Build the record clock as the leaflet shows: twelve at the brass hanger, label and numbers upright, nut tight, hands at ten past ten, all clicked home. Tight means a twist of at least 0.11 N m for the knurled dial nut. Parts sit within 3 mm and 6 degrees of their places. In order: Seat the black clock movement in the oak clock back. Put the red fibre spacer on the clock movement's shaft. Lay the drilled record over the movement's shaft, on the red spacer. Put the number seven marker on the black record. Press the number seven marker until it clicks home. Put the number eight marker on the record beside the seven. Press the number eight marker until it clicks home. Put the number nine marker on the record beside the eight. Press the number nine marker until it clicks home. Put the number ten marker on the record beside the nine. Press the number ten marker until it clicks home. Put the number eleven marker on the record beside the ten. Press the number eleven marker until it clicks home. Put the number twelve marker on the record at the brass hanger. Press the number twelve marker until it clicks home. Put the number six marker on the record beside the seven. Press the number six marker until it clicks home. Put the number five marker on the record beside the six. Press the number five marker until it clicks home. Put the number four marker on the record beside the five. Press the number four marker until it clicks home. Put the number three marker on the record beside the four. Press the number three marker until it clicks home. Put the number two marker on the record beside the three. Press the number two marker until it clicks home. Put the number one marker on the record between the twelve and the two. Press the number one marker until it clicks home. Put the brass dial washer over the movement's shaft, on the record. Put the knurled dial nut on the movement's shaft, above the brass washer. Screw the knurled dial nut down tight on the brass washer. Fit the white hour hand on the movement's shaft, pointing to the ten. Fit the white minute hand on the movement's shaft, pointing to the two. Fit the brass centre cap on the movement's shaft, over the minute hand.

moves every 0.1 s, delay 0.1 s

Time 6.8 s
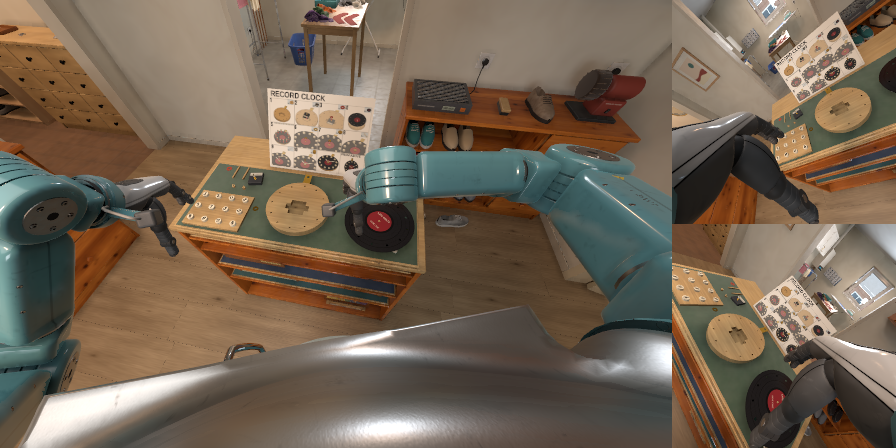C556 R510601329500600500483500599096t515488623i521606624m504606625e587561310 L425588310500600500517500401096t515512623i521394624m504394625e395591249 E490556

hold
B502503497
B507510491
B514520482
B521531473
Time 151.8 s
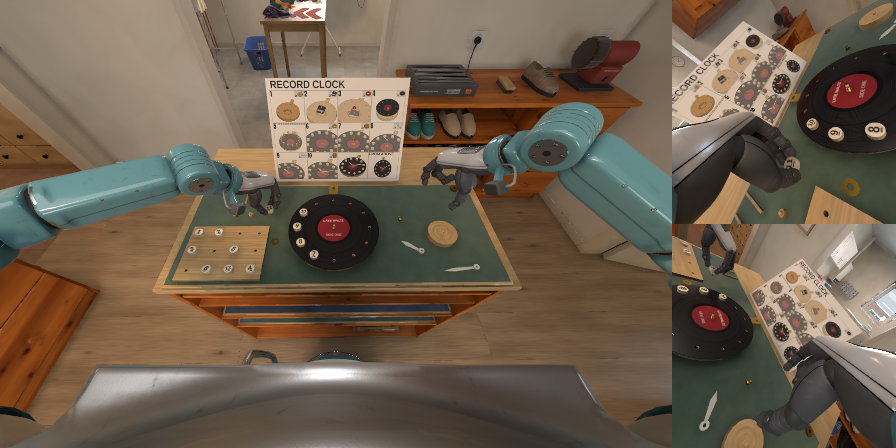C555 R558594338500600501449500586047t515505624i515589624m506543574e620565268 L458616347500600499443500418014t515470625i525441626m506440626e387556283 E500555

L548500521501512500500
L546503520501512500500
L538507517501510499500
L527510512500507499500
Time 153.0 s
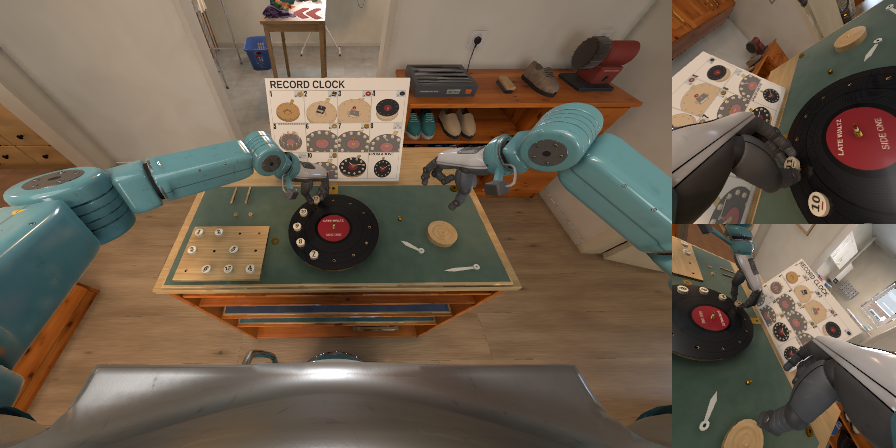C555 R558594338500600501449499586047t515505624i515589624m506543574e620566268 L485621359500600500425500434014t515470625i525441626m506440626e412560299 E500555

hold
L500502500501502500500
L500504500501503499500
L500506500
L500506500
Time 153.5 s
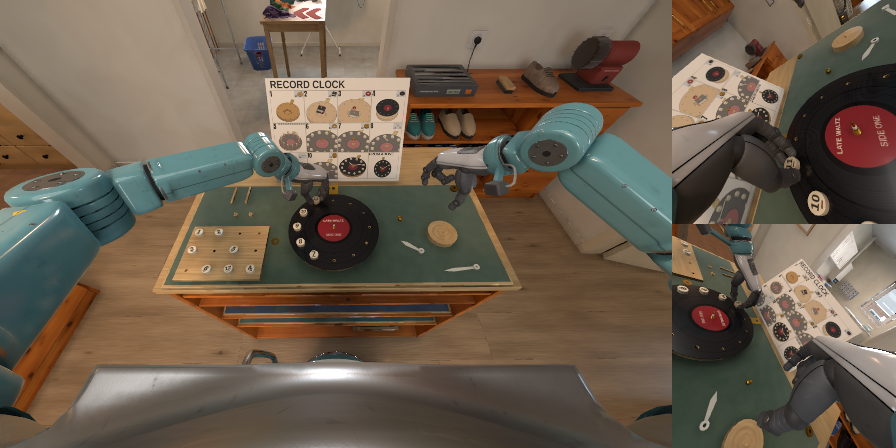C555 R558594338500600501449499586047t515505624i515589624m506543574e620566268 L485622359500600501423501436014t515470625i525441626m506440626e412560298 E500555

L501507499
L500507500
L500504500
hold
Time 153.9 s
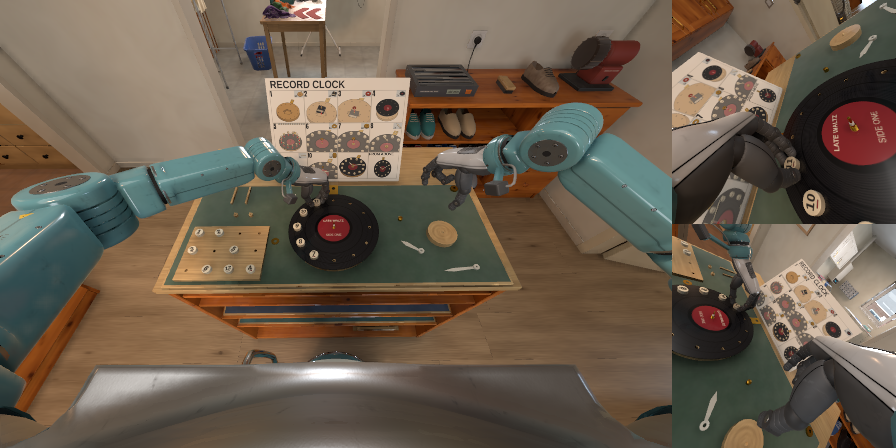C555 R558594338500600501449499586047t515505624i515589624m506543574e620566268 L486624359501600501423502436014t515470625i525441626m506440626e412562298 E500555

hold
Lt501495499i499503499m500503499
Lt500498500i500501500m500501500
Lt500501500i500499500m500499500
Lt500501500i500498500m500499500
Lt500502500i500498500m500498500
Lt500502500i500497500m500497500
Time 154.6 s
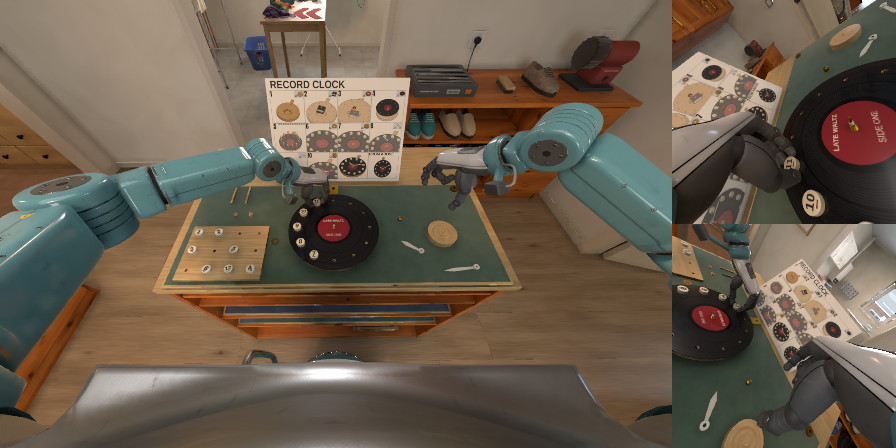C555 R558594338500600501449499586047t515505624i515589624m506543574e620566268 L486625359501600501423502436017t515472625i525440626m506439626e412562298 E500555

Lt500506500i500493500m500492500
Lt500508500i500492500
Lt500508500i499494500
Li499498500
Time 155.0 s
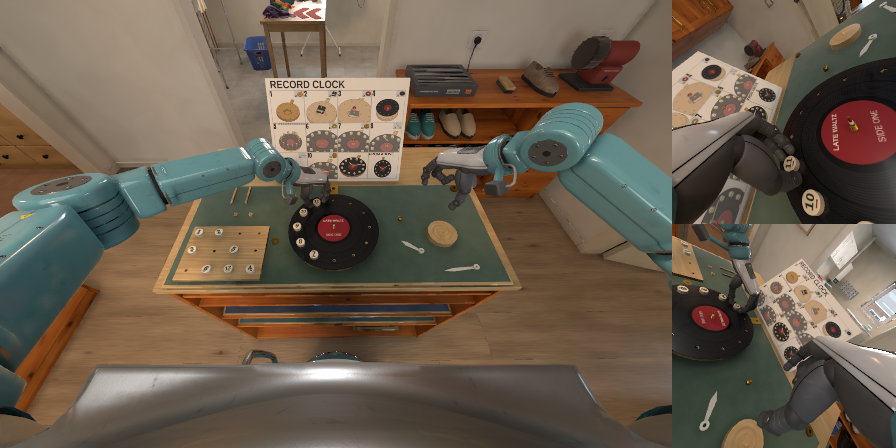C555 R558594338500600501449499586047t515505624i515589624m506543574e620566268 L486625359501600501423501436028t515476625i525433626m506432626e412562298 E500555

L500499500
L500494500
L501488501501501500500t501499500
L505488506503501497500t500496500
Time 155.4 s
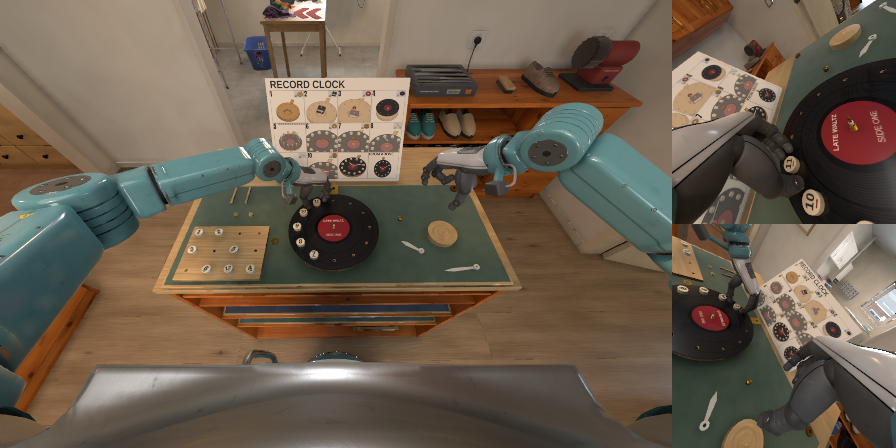C555 R558594338500600501449499586047t515505624i515589624m506543574e620566268 L486624359501600501423501436035t515481625i524431626m506431626e412562298 E500555

L509493511504500494500t500495500
L509501510503500495500
L505507507502500497500
L502510503
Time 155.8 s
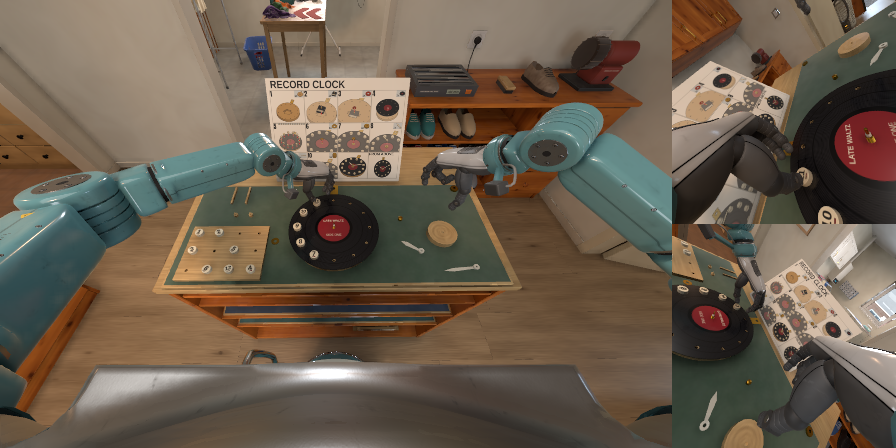C555 R558594338500600501449499586047t515505624i515589624m506543574e620566268 L488621362506600505423508437030t515476625i524431626m506431626e413562298 E500555

L500512500e502503500
L500513500500500500500
Lt500498500
hold
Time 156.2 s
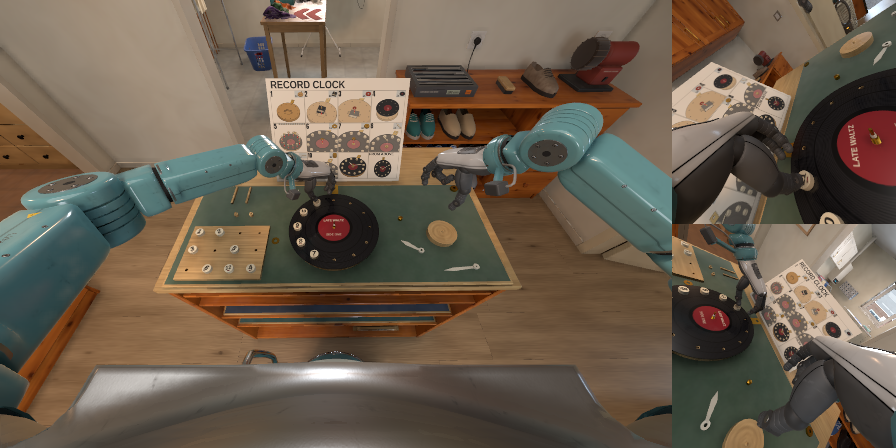C555 R558594338500600501449499586047t515505624i515589624m506543574e620566269 L489622364508599507423510437032t515478625i524431626m506431626e414562299 E500555

Lt500496500
L499511499t500499500i500497500m500497500
L500503499t500506500i500491500m500491500
L498495498t500508500
L488487489501499499500t500509500
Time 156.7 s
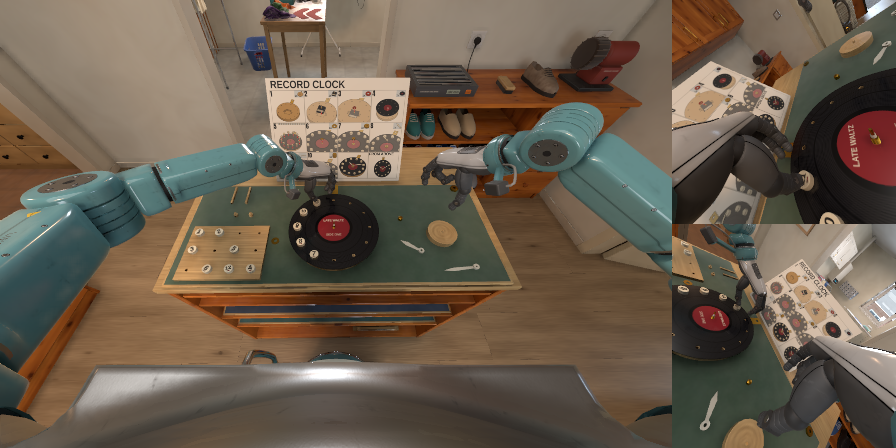C555 R558594338500600501449499586047t515505624i515589624m506543574e620566268 L489621363507600506423509437035t515477624i524427626m506427626e414562299 E500555

L476483477500498500500
L466489467499498501500t500501500
L462495463498498501500
L459499460498498501500t500499500
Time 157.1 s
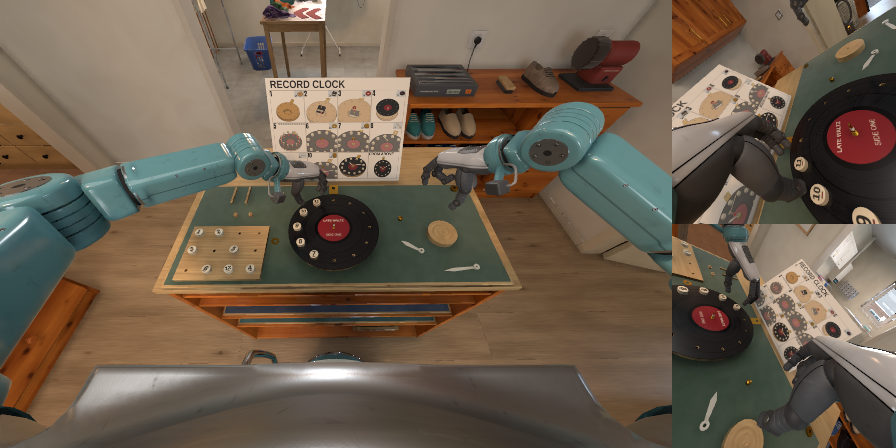C555 R558594338500600501449499586047t515505624i515589624m506543574e620565268 L481616355507600506424509435049t515486624i524422626m506422626e402559294 E500555

L459500459498498502500e459491467
L459501459498498502500e462489465
L459501460498497502500e465488463
L459502460497497502500
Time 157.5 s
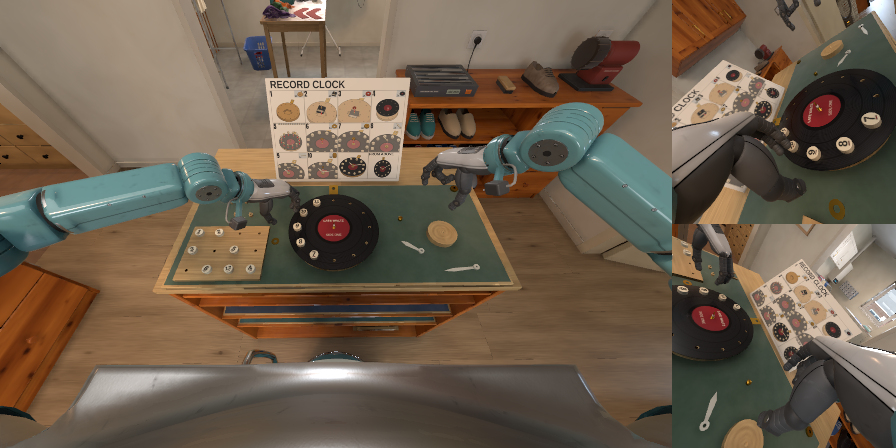C555 R558594338500600501449499586047t515505624i515589624m506543574e620566268 L463616338504600505426507433048t515485624i524422626m506422626e384556280 E500555

L459501460497498502500
L459501460498498501500
L459502460498498501500
L463506464498498502500
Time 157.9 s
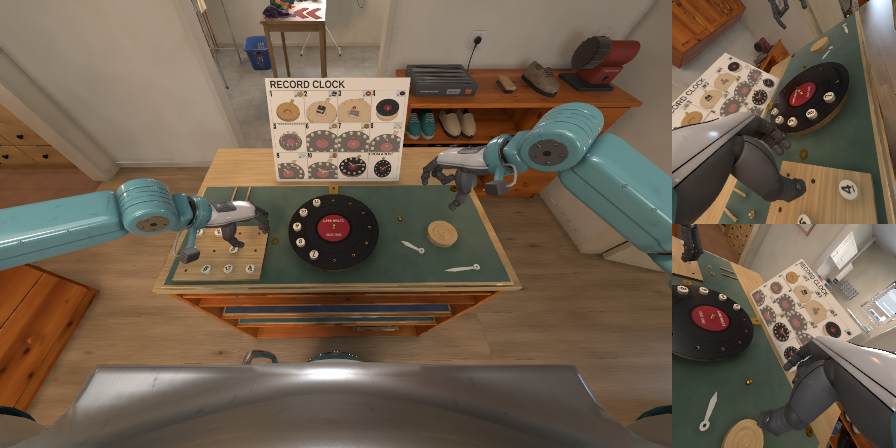C555 R558594338500600501449499586047t515505624i515589624m506543574e620565268 L446616321502600503429503430048t515485624i524422626m506422626e371551261 E500555

L469509470498498502500
L480512480
L490512491
L497509497
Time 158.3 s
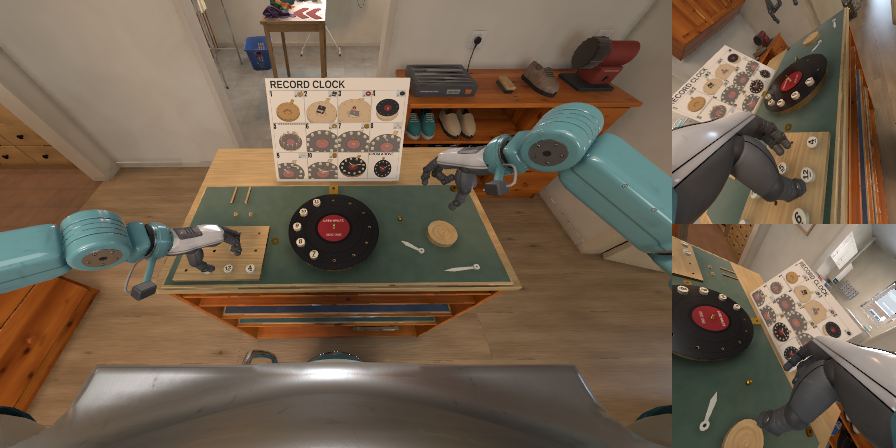C555 R558594338500600501449499586047t515505624i515589624m506543574e620566268 L433620308500600501431501428048t515485624i524422626m506422626e366545246 E500555

hold
hold
hold
hold
L500508501t500495500i500506500m500506500
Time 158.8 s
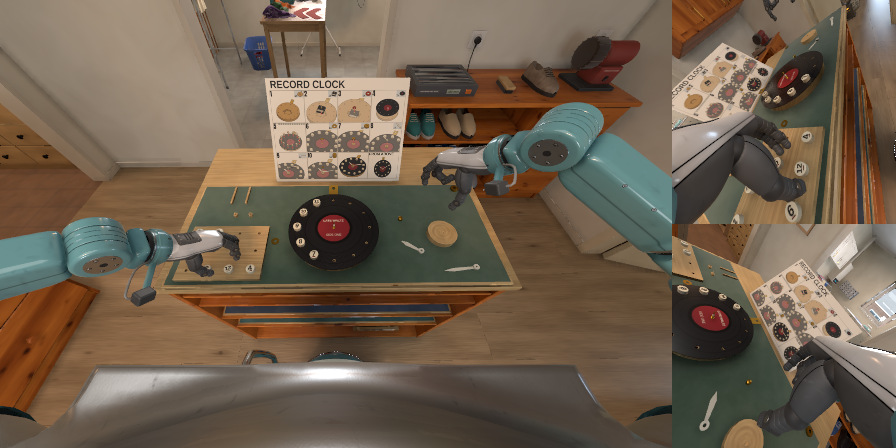C555 R558594338500600501449499586047t515505624i515589624m506543574e620566268 L432622308500600500431500428048t515485624i524422626m506422626e366545246 E500555

L500516501
L500519500t500495500i500506500m500506500
L500515500t500496500i500506500m500506500
L500509500t500496500i500506500m500506500
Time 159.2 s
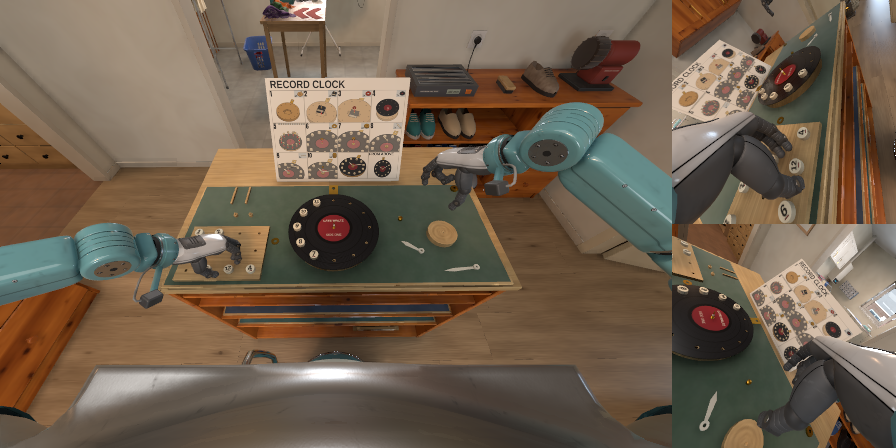C555 R558594338500600501449499586047t515505624i515589624m506543574e620565268 L432627308500600500431500428038t515480624i524428626m506428626e366547248 E500555

Lt500496500i500506500m500506500
Lt500496500i500506500m500506499
Lt500495500i500506500m500501499
Lt500495500i500506500
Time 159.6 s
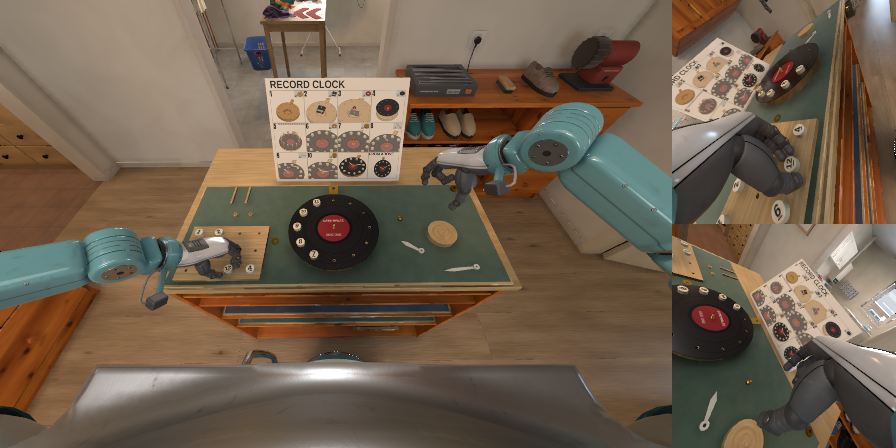C555 R558594338500600501449499586047t515505624i515589624m506543574e620566268 L432629308500600500431500428025t515476624i524435626m506435626e367548248 E500555

Lt500495500i500506500
Lt500495500
Lt500497500i500501499
Lt500496499i499504499m500502500
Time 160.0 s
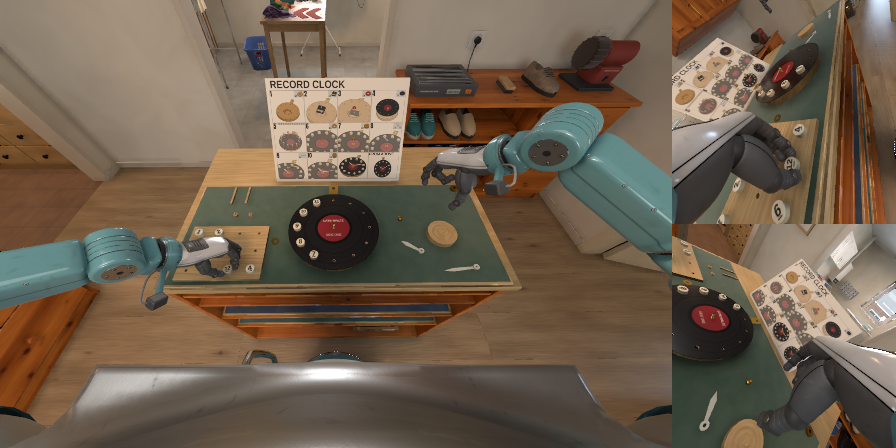C555 R558594338500600501449499586047t515505624i515589624m506543574e620566268 L432629308500600500431500428019t515471625i524441626m506434625e367548248 E500555

Lt500495498i499505498
Lt500494498i499506498m500503499
Li499506498
Lt501496500i499505499m500501500
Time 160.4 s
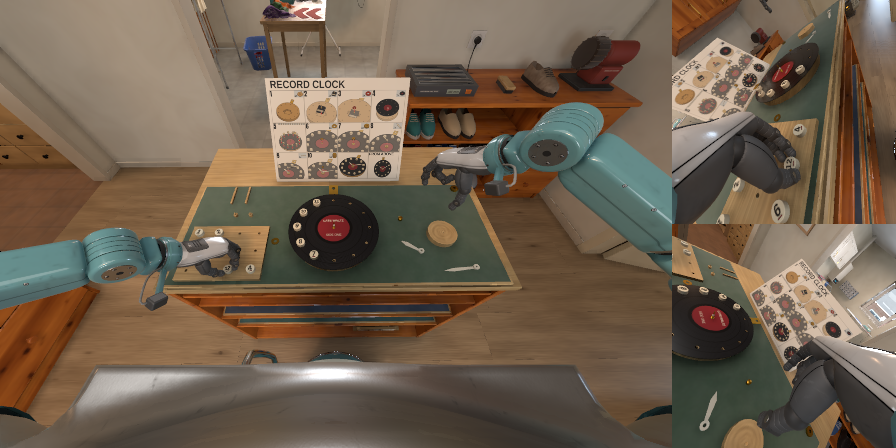C555 R558594338500600501449499586047t515505624i515589624m506543574e620566268 L432629308500600500431500428016t515470624i524441626m506436625e367548248 E500555

hold
hold
hold
L500500500
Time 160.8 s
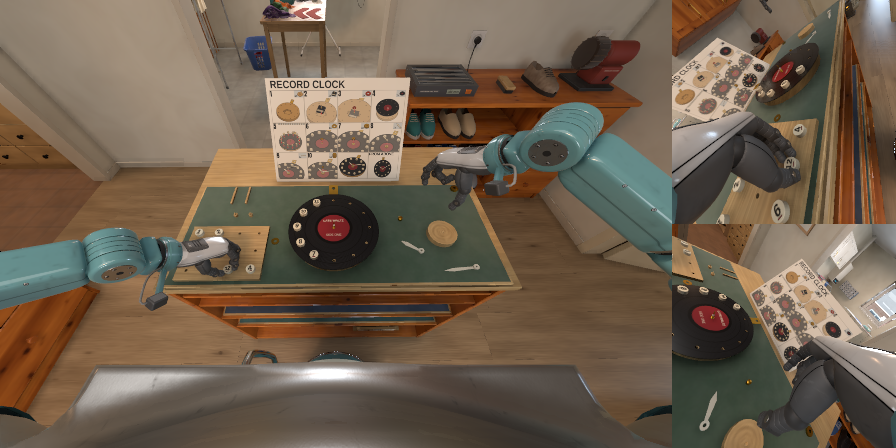C555 R558594338500600501449499586047t515505624i515589624m506543574e620566268 L432629308500600500431500428016t515470625i524441626m506437625e367548248 E500555

L500495500
L500488500
L500480500
L503476502
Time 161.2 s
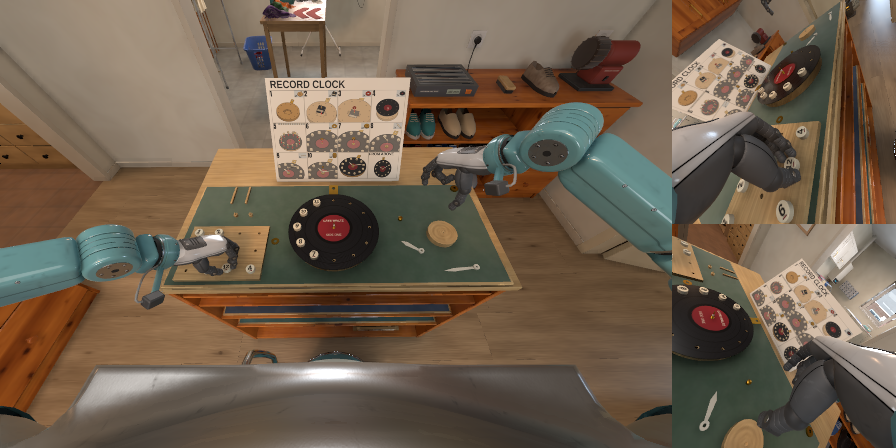C555 R558594338500600501449500586047t515505624i515589624m506543574e620566268 L432626308500600500431500428016t515470625i524441626m506437625e366547247 E500555

L514476512500501500500
L527480523500503500500
L537487531499504500500
L541494534499505500500e521514550
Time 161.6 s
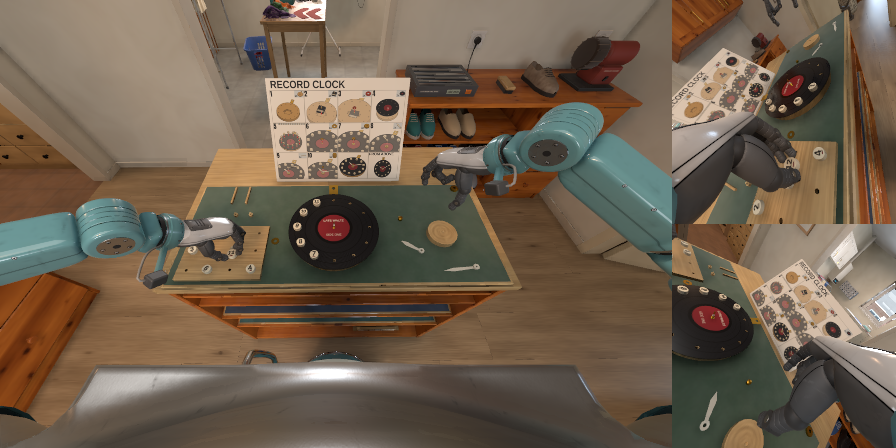C555 R558594338500600501449500586047t515505624i515589624m506543574e620566268 L440617314500600500429500430016t515470625i524441626m506437625e367547252 E500555

L542498535500505500500t502495499
L542499535501505500500
L542499535501505500500
L542499535501505500500
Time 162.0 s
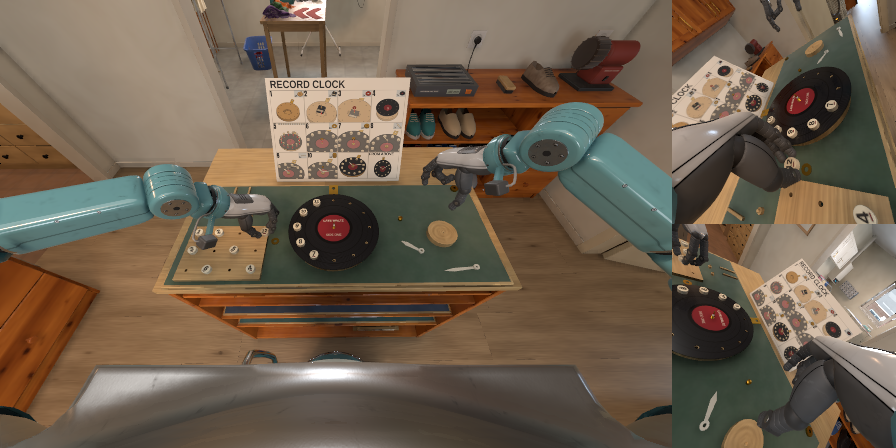C555 R558594338500600501449500586047t515505624i515589624m506543574e620565268 L457616329500600500424500435016t515470625i524441626m506437625e378553272 E500555

L542500535501505500500
L542500535500505500500t502495498i499505498
L542499535500505500500t502494498i499506498e543501533
L542499535501504499500e545500530
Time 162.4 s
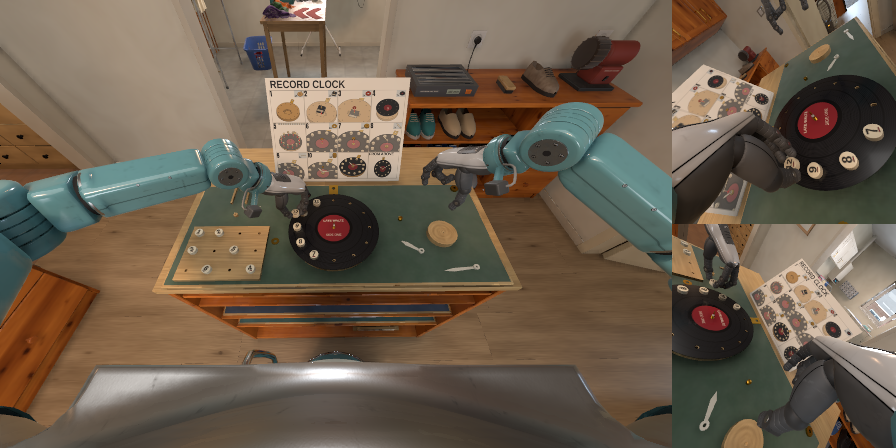C555 R558594338500600501449500586047t515505624i515589624m506543574e620565268 L475616344500600499419499441016t515470624i524441626m506437625e394557289 E500555

L542500535501504499500
L540503533501505500500
L533507528501504500500
L524511521501503500500
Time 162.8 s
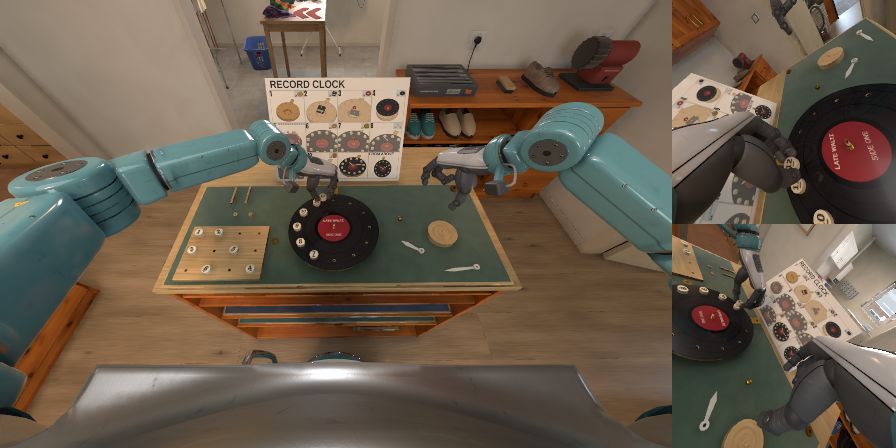C555 R558594338500600501449500586047t515505624i515589624m506543574e620565268 L493616358500600499415499447016t515470624i525441626m506437625e414558300 E500555

L513511512
L505509505
Lt502495499
Lt502496499i499505499
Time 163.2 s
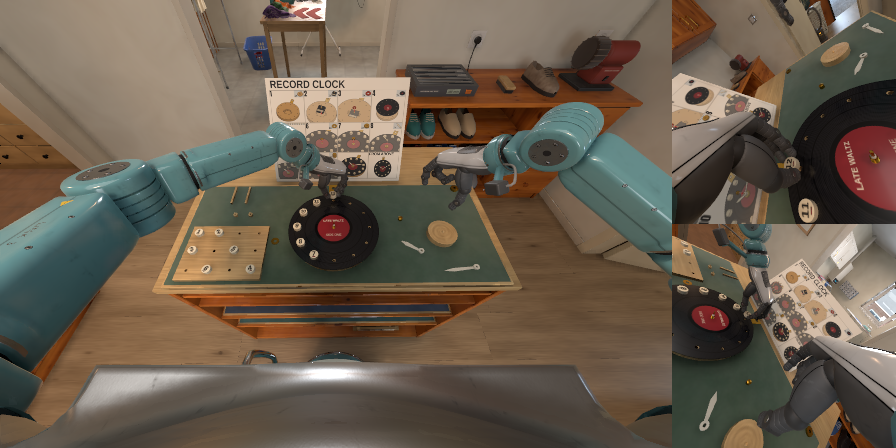C555 R558594338500600501449499586047t515505624i515589624m506543574e620565268 L498620362500600500414500449016t515470624i525441626m506437625e425560303 E500555

L500501500
hold
hold
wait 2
L500501500502497498500
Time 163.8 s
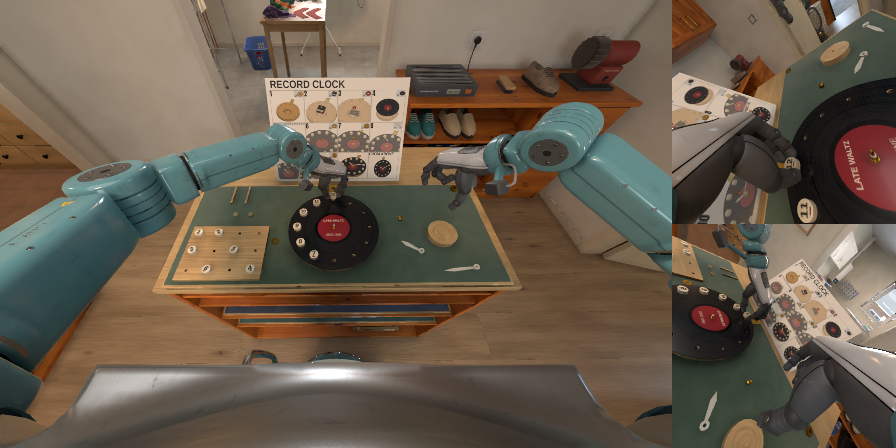C555 R558594338500600501449499586047t515505624i515589624m506543574e620565268 L498621362500600500414500448016t516470624i525441626m506437625e425560303 E500555

L500503499503494497500
L500506499503494497500
L500506500
L500507500501499499500
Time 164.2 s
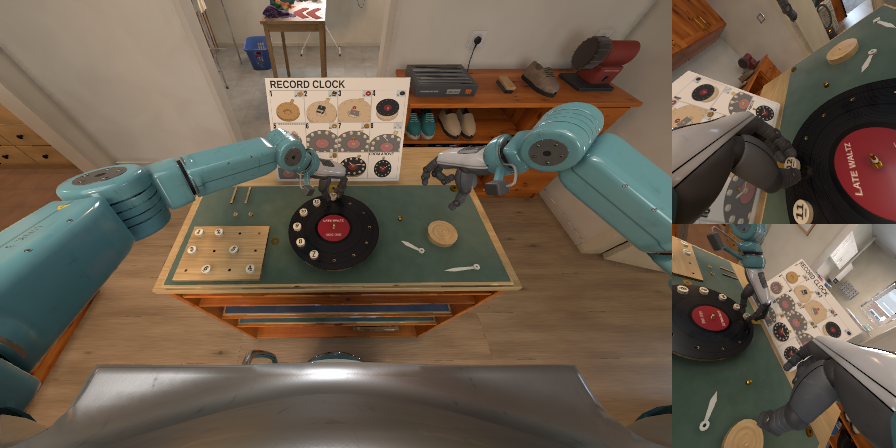C555 R558594338500600501449499586047t515505624i515589624m506543574e620565268 L498622362503600503418504443016t516470624i525441626m506437625e423562302 E500555

L500508500
hold
hold
hold
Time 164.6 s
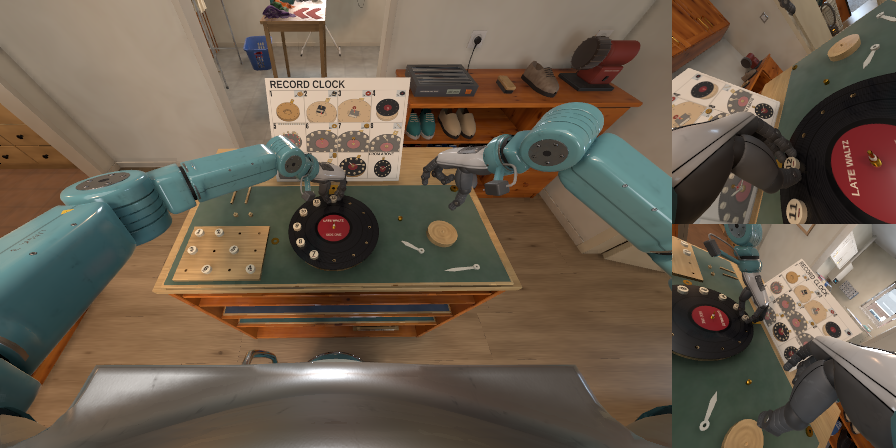C555 R558594338500600501449499586047t515505624i515589624m506543574e620565268 L498624362504600504418506442016t516470624i525441626m506437625e423563301 E500555

Lt501497500i499504499
L500501500t500499500i500501500
Lt500501500i500499500m500499500
Li500499500m500498500
Lt500502500i500498500m500497500
Lt500503500i500497500m500497500
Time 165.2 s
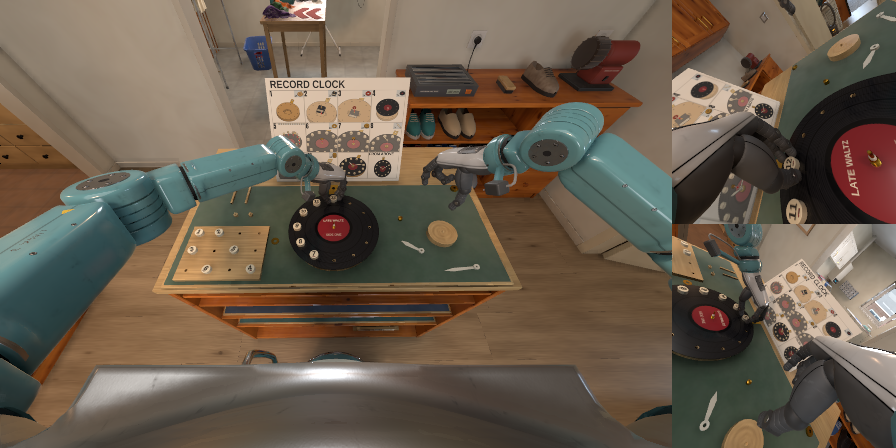C555 R558594338500600501449499586047t515505624i515589624m506543574e620565268 L498624362504600504418506443018t516471624i525440627m506436625e423563301 E500555

Lt500507500i499493499m500494500
Lt500508500i499490499m500496500
Lt500508500i499493499m500498500
Lt499506500
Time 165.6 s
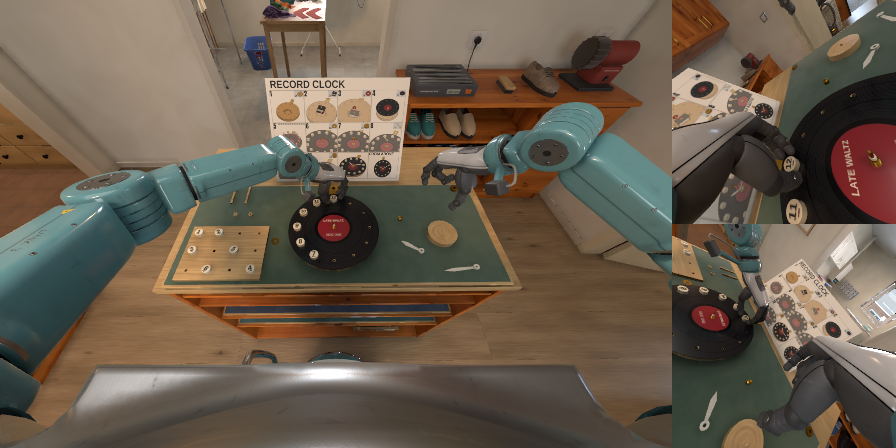C555 R558594338500600501449499586047t515505624i515589624m506543574e620565268 L498624362504600504418505443029t516476624i524433626m506431625e423563301 E500555

L500500500
L500494500
L501488501i500501500
L506488506501500498500t500497500
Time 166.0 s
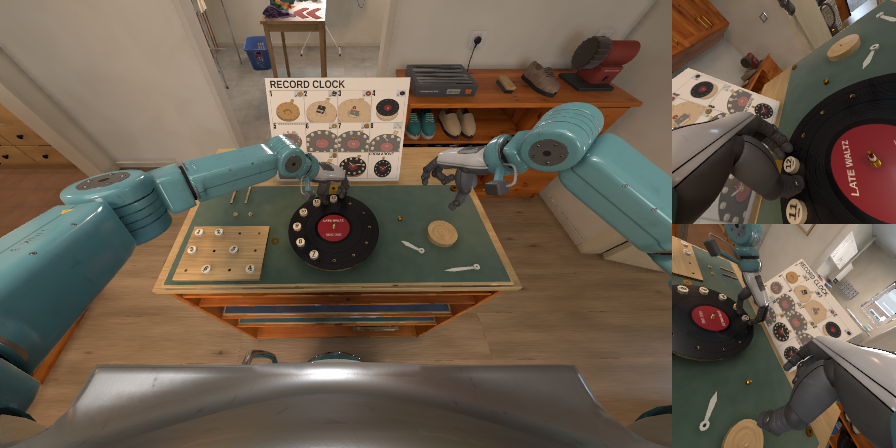C555 R558594338500600501449499586047t515505624i515589624m506543574e620565268 L498624362504600504418505443036t515481624i524430625m506431625e423563301 E500555

L510494511502500496500t500495500
L510502510501500496500t500495500
L505508506501500498500
L502510502
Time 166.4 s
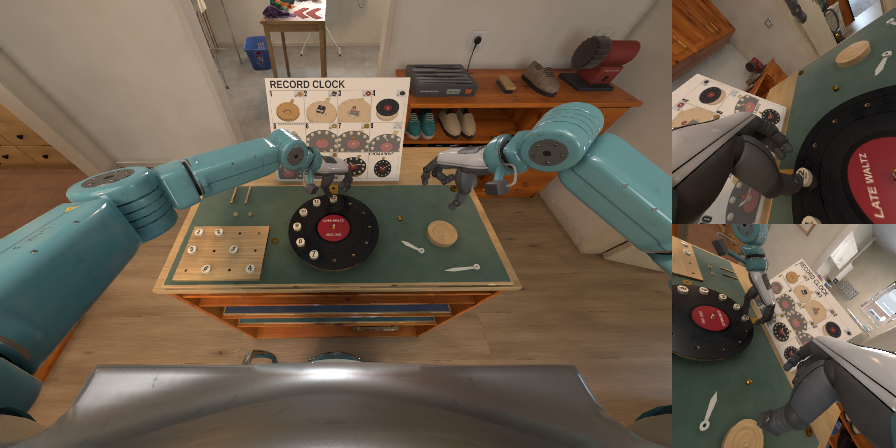C555 R558594338500600501449500586047t515505624i515589624m506543574e620565268 L501621366508600505419509443031t515477624i524431625m506431625e426563302 E500555

L500512501t500498500
L500513501
Lt499497500
Lt499496500
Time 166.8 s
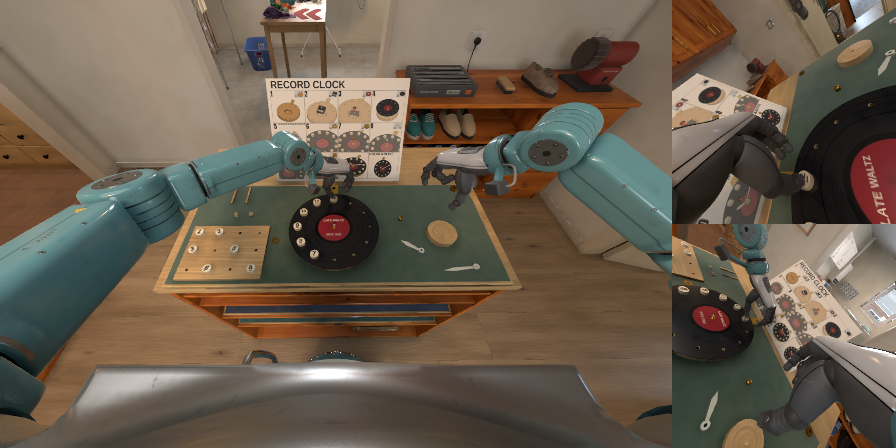C555 R558594338500600501449499586047t515505624i515589624m506543574e620566269 L502622367508599506419510443033t516479624i524431625m506431625e428564303 E500555

Lt499495500
L500511500t499499500i500495500m500496500
L500503500t498505501i500491500m500491501e496499499
L497495498t498506501e491495500
L486488491501502499500t499507500m500495500e476493497
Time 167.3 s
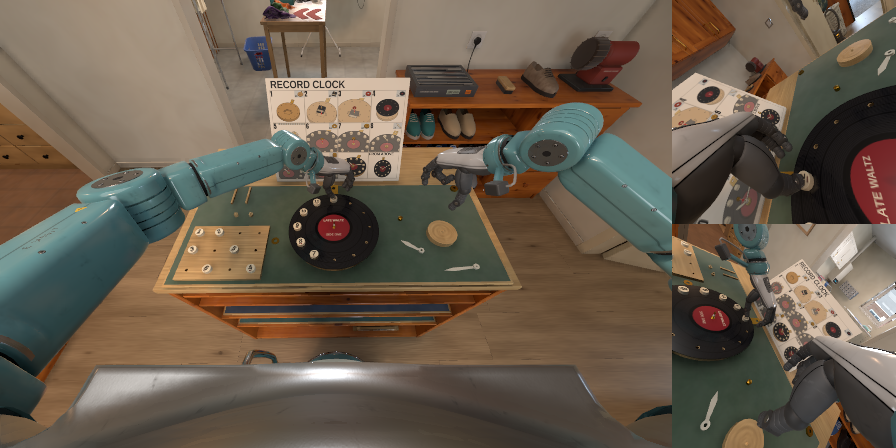C555 R558594338500600501449499586047t515505624i515589624m506543574e620566269 L502621367507600505419509443037t515478624i524426625m506426625e427563303 E500555

L474483482500504500500
L463488474500506501500
L457494470499507501500t501500500
L453499467499508501500
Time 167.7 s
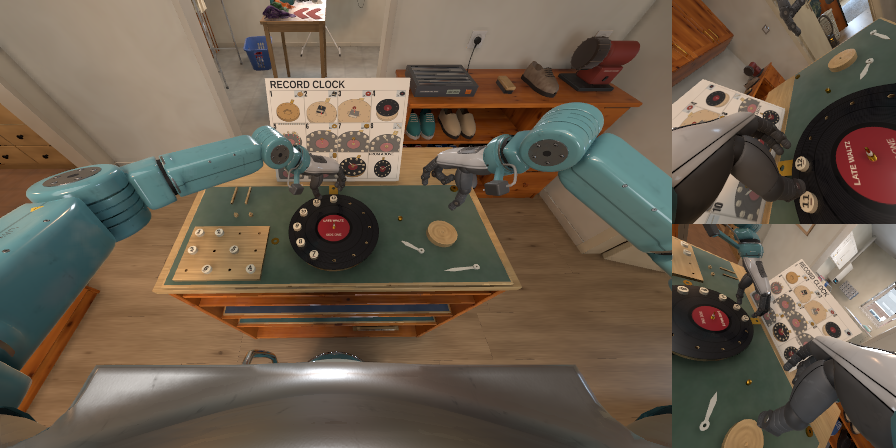C555 R558594338500600501449499586047t515505624i515589624m506543574e620566268 L493616360507600506416509447048t514485624i524422625m506421625e414560300 E500555

L453500467499508501500
L453501467498508502500e458493473
L453500467498508502500e461490472
L453500467499508502500
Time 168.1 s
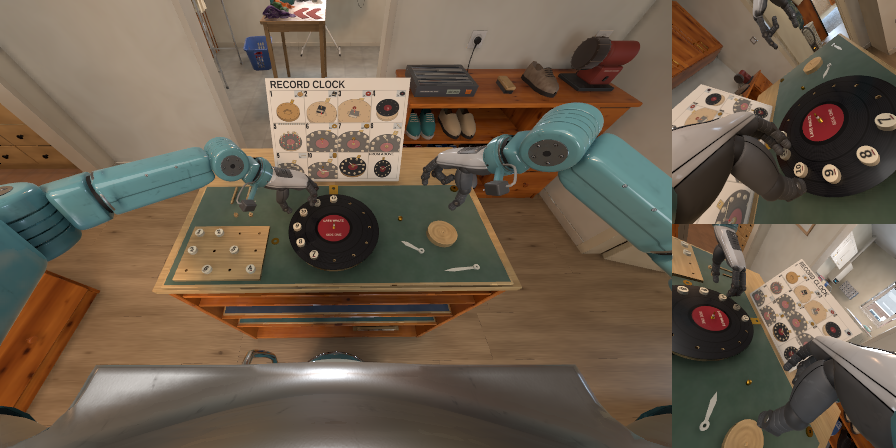C555 R558594338500600501449499586047t515505624i515589624m506543574e620566268 L473616346506600504410507456048t515485625i524422625m506421625e394559289 E500555

L453501467499508502500
L453501467498508502500
L454500467498508501500
L454500467499508502500
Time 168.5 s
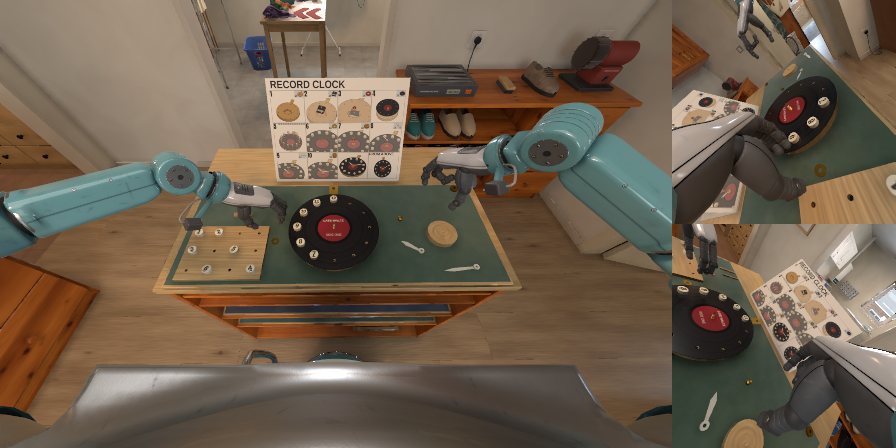C555 R558594338500600501449499586047t515505624i515589624m506543574e620566268 L453616332504600503406505466048t515485625i524422625m506421625e380555275 E500555

L453500467499508502500
L453501467498508502500
L454503468498507502500
L458505471499507501500
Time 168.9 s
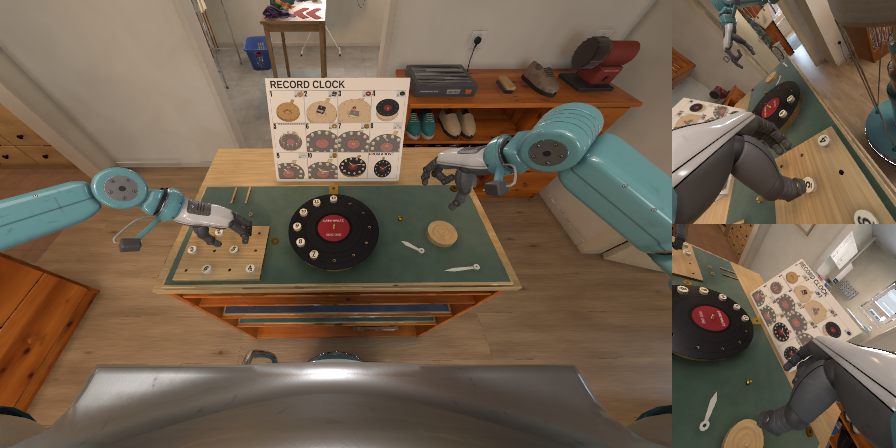C555 R558594338500600501449499586047t515505624i515589624m506543574e620566268 L434617318502600501403502477048t515485625i524422625m506421625e370550258 E500555

L465509475499506501500
L477512484499504501500
L489512493
L497508498
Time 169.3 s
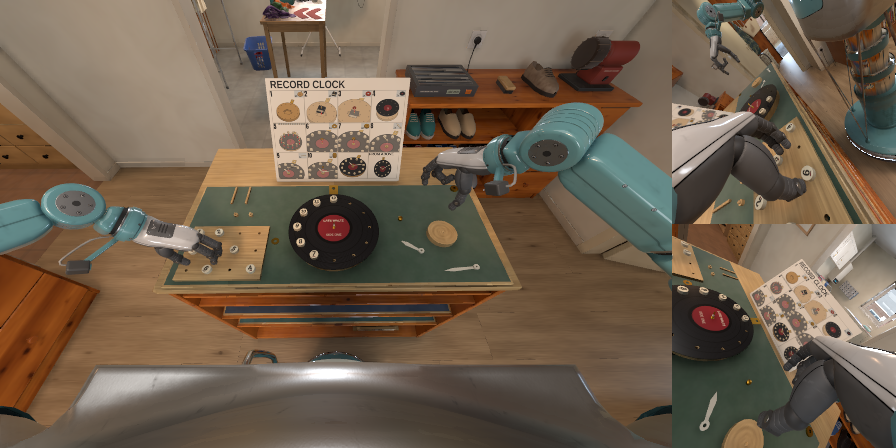C555 R558594338500600501449499586047t515505624i515589624m506543574e620566268 L419620308501600501401501485048t515485625i524422625m506421625e366546248 E500555

hold
hold
L500500500
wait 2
L500508501t500495500i500505500m500505500
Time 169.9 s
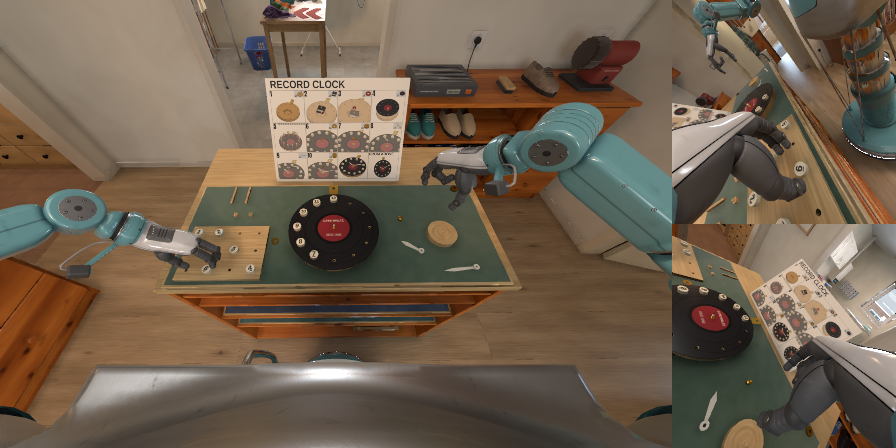C555 R558594338500600501449499586047t515505624i515589624m506543574e620566268 L418622307500600500401500486048t515485625i524422625m506421625e366546248 E500555

L501516501
L501519501t500495500i500505500m500505500
L500516501t500495500i500505500m500505500
L500509500t500496500i500505500m500505500
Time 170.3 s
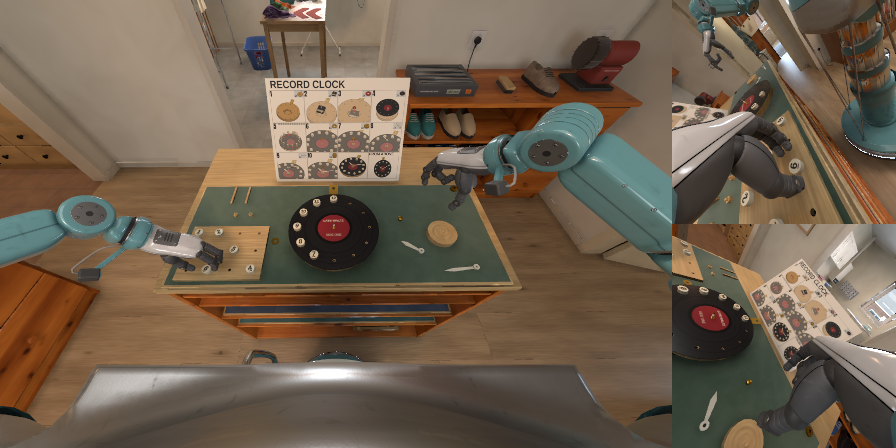C555 R558594338500600501449499586047t515505624i515589624m506543574e620566268 L419627308500600500401500486039t515480625i524427625m506426625e367549249 E500555

Lt500496500i500505500m500505500
Lt500495500i500505500m500505500
Lt500495500i500505500m500505500
Lt500494500i500505500m500505500
